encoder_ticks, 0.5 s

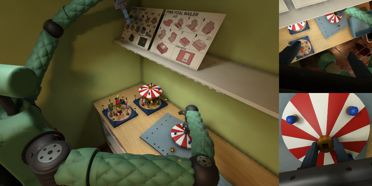R joints 86 56 -101 85 -92 75 -62, 852 -461 84, 0 0 -100, 100 3 0, 35. L joints 131 23 -87 75 127 -95 18, 740 -30 830, 12 -33 -94, -71 -69 15, 110. Torso joints 728. Base. Camera 88 -685 968, 60 55 -58, 66 -75 -4
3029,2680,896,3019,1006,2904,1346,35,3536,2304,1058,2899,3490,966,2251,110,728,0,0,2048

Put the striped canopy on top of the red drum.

3084,2661,904,3109,1019,2959,1467,25,3537,2303,1058,2895,3490,964,2250,110,725,0,0,2048
